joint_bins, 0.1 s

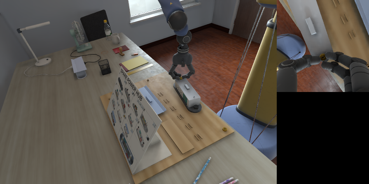R joints 83 54 -126 118 -54 -24 -162, 533 -337 83, 3 -1 -100, 64 -77 3, 6, tips 0 -17 159, 15 16 160, -15 7 159. Torso joints 903. Camera 1191 188 707, -41 -64 -65, -77 62 -13

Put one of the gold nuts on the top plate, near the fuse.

125 128 133 128 124 127 163 0 128 129 128 128 127 128 128 127 128 128
